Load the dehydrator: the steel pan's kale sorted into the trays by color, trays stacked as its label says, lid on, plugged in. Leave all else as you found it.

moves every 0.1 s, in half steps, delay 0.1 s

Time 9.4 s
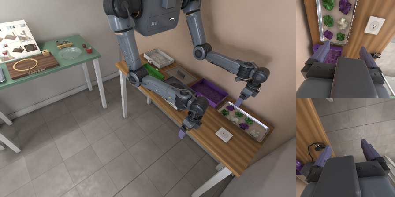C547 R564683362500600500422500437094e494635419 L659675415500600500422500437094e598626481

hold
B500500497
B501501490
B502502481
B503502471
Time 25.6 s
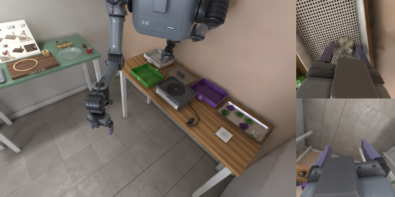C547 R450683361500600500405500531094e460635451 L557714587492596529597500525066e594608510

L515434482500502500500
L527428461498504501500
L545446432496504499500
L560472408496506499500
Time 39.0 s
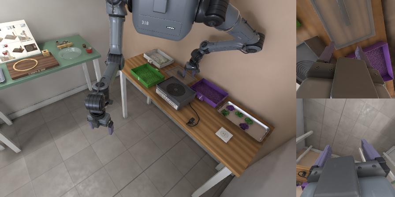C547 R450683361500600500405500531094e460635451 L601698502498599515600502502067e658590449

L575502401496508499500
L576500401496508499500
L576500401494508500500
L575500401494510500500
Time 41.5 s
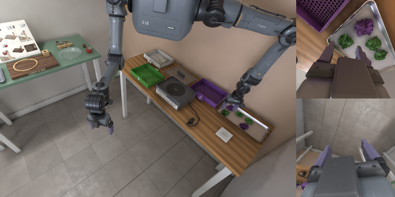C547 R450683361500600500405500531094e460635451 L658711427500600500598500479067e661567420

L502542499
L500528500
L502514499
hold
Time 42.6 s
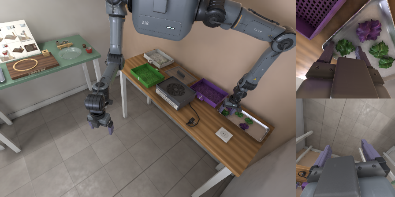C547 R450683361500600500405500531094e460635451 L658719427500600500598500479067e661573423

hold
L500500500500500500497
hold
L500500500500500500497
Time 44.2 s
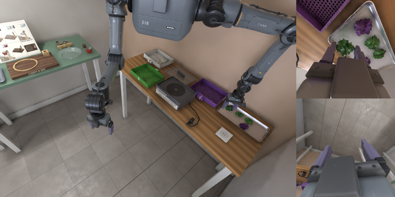C547 R450683361500600500405500531094e460635451 L658703427500600500598500479058e660558417

L443436538503488503500
L417462555505484503500
L399484570507480502500
L394496573507478502500
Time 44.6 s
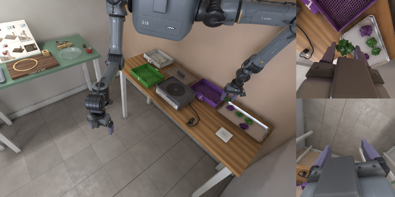C547 R450683361500600500405500531094e460635451 L646688434499600502599501488058e658546412

L392502574505478503500
L392500574505478503497
L391500572508478504496
L391500572508478504509
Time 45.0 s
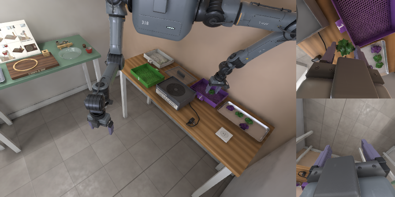C547 R450683361500600500405500531094e460635451 L620688453497600507600503507058e661560419

L392500574507478502500
L392500574507478502500
L393500572505478503497
L393500572505478503500
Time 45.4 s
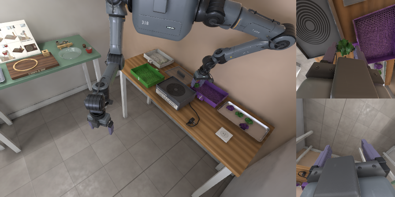C547 R450683361500600500405500531094e460635451 L596688469493599511597504524057e661580433

L391500572507478502500
L391502572507478502500e450602603
L395500571505478503497e438594605
L434500543503486501500
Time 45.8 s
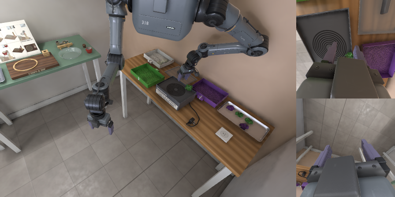C547 R450683361500600500405500531094e460635451 L575688483490598514592504538053e654597450

L479500513502496499497
L503500497500500500500
L501500497498500501497
hold
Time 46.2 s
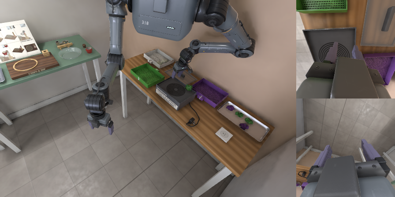C547 R450683361500600500405500531094e460635451 L567688488489598515590504544044e649605458

L500500500500500500497
hold
L499500498500500500497
hold
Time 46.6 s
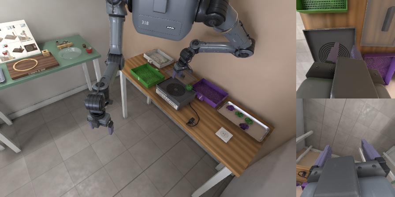C547 R450683361500600500405500531094e460635451 L567688489489598515590504544041e649605458

L500500500500500500497
hold
L501500502500500500497
hold
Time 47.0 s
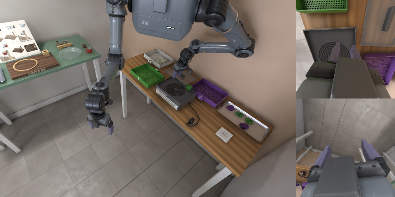C547 R450683361500600500405500531094e460635451 L566688489489598515590504544032e648605459

L500500500500500500497
hold
L500500500500500500497
hold
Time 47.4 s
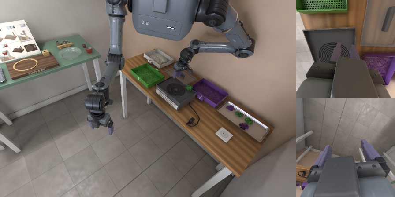C547 R450683361500600500405500531094e460635451 L567688489489598515590504544029e648605459

L500500500500500500497
hold
L500500500500500500497
hold
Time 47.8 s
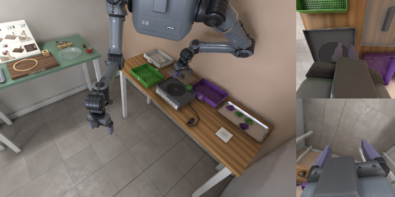C547 R450683361500600500405500531094e460635451 L567688489489598515590504544023e648605459

L500500500500500500497
hold
L500500500500500500497
hold
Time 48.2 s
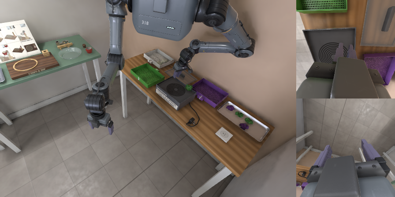C547 R450683361500600500405500531094e460635451 L567688489489598515590504544017e648605459

L500500500500500500497
hold
L500500500500500500497
hold
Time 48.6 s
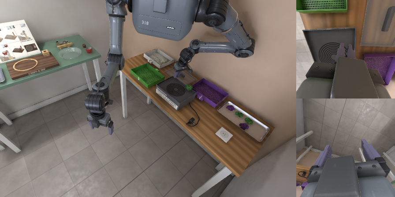C547 R450683361500600500405500531094e460635451 L567688489489598515590504544011e648605459

L500500500500500500497
hold
L499500498500498500540
L504500494500490500540
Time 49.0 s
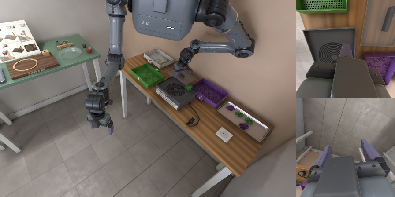C547 R450683361500600500405500531094e460635451 L567688489489598515590504544000e648605459

L510500492499480498540
L516500486501466496540
L519500481500454494540
L522500478500448494540
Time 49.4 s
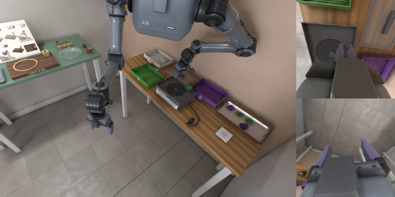C547 R450683361500600500405500531094e460635451 L569688486488598513579502561029e651601457

L525500479500444494535
L526500477500444494500
L524500477500444494500
L524500477499444492500
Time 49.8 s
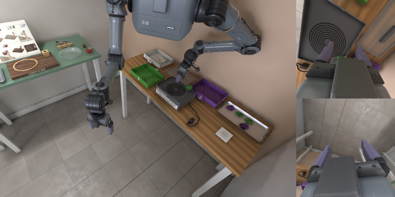C547 R450683361500600500405500531094e460635451 L574688482489599508552499586072e653597456

L525500479499444492500
L524500477500444494500
L526500477500444494500
L527500478500444494500
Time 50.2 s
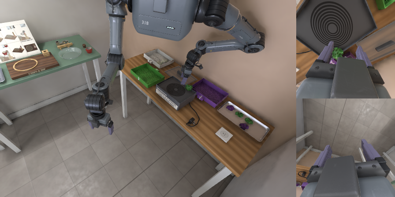C547 R450683361500600500405500531094e460635451 L580688476492600503506497600072e656593454

L525500479500444494500
L527502478499446492500
L525500479499446492500
L523500480500450494500
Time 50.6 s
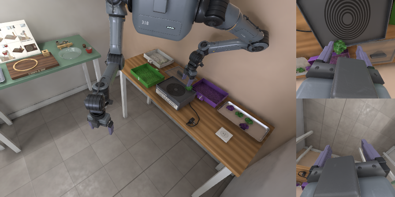C547 R450683361500600500405500531094e460635451 L586688472497600501464498593072e658590452

L520500483501458496500
L515500489499470496500
L509500495499480498500
hold
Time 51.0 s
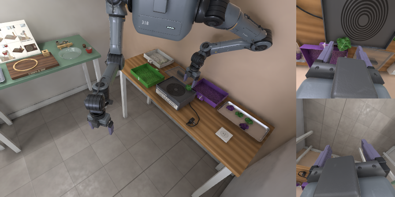C547 R450683361500600500405500531094e460635451 L589688468500600500440500580072e659588451

L501500497500498500500
hold
hold
L502514499
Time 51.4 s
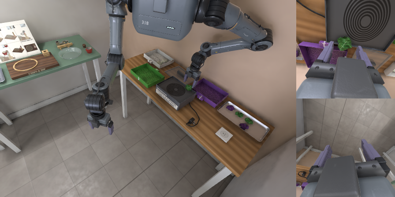C547 R450683361500600500405500531094e460635451 L590688468500600500437500578072e659588450

L502532499
L500546500
L501552502
L503542501
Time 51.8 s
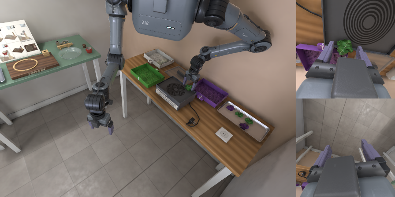C547 R450683361500600500405500531094e460635451 L590696468500600500437500578072e658590450

L502528499
L500512500502500499500
L500504500
hold
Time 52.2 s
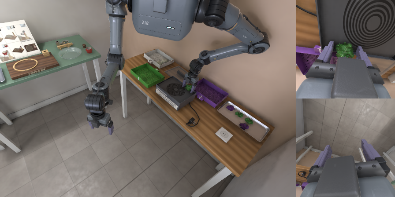C547 R450683361500600500405500531094e460635451 L590701468500600500437500578072e657592450

hold
L500498500500500500497
L500500500500500500496
L501500502
hold
L498500501500500500497
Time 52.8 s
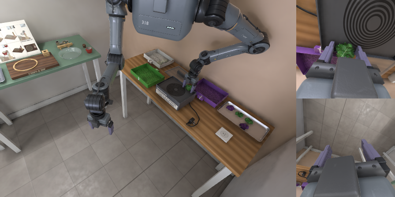C547 R450683361500600500405500531094e460635451 L590701468500600500437500578068e657592450

hold
L500500500500500500497
hold
L500500500500500500497
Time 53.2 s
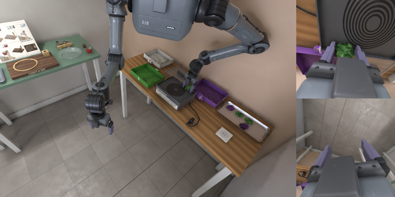C547 R450683361500600500405500531094e460635451 L590701468500600500437500578062e657592450

L500500500
hold
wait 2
L500500500500500500497
L500500500500500500496
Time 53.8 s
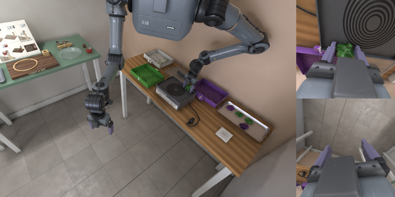C547 R450683361500600500405500531094e460635451 L590701468500600500437500578058e657592450

hold
hold
hold
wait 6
L498478501
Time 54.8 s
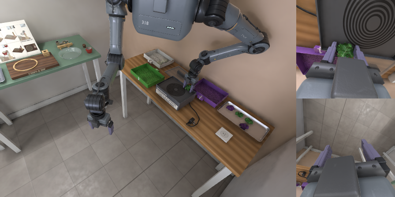C547 R450683361500600500405500531094e460635451 L590701468500600500437500578055e657592450

L493456504500504500500
L475446519499514503500
L450446534500524506500
L429462551501534508500e467542570
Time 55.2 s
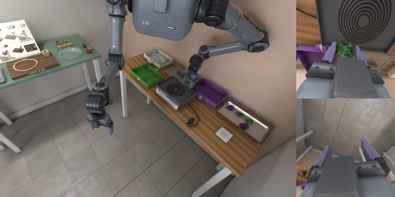C547 R450683361500600500405500530094e460635451 L586691471499600500443499582055e657591452

L415486560499542509500
L408498565499546511500
L408500565499546511500
L410500564499546511500
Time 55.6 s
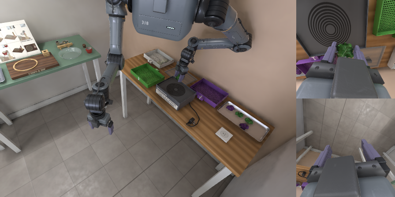C547 R450683361500600500405500531094e460635451 L567688484491600502471495596055e648601469

L406500567499546511500
L408500567499548511500
L408498565501548510500e432538542
L410498564502546512500e429534534
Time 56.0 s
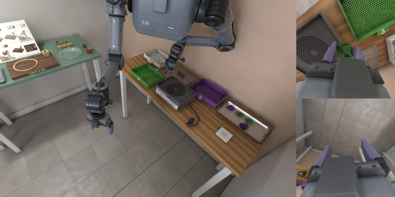C547 R450683361500600500405500531094e460635451 L547688499485599506507495600055e633610483

L408500567502546512500e429530532
L411500568499546511500e426526531
L410500566499544511500e424524525
L414510565501544510500e428524518
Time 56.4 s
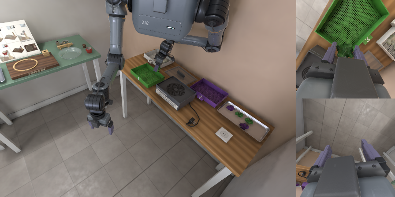C547 R450683361500600500405500531094e460635451 L524688515479597513545497589055e612618492

L422526558501540510500
L443556542503530508500
L465582527502518506500
L487594511501508502500
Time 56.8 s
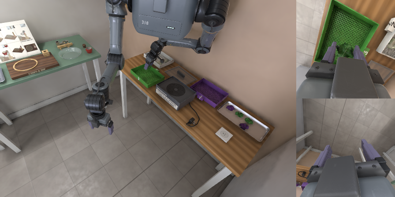C547 R450683361500600500405500531094e460635451 L512697525478596518564500577055e602622493

L499590504
L504568501
L504542499503500501512
L502522499
